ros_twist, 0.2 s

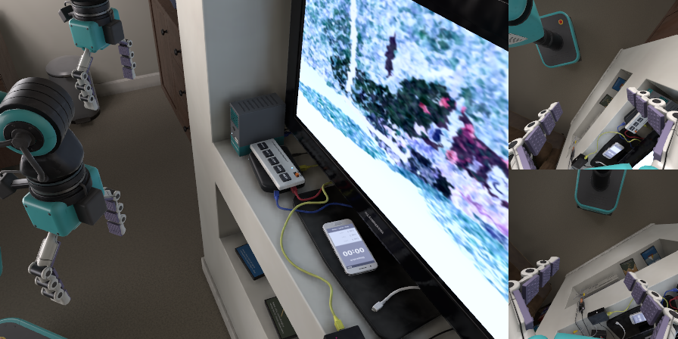R 531 46 234, 0 0 -100, 0 100 0, 116. L 339 384 286, 0 0 -100, 0 100 0, 116. Camera 889 -229 757, -27 70 -66, 93 37 1

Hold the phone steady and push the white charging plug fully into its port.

right_twist: {linear: {x: 0.000, y: 0.005, z: -0.096}, angular: {x: 0.00, y: 0.00, z: 0.00}}
right_gripper: {position: 0.116}
left_twist: {linear: {x: 0.000, y: 0.004, z: -0.094}, angular: {x: 0.00, y: 0.00, z: 0.00}}
left_gripper: {position: 0.116}
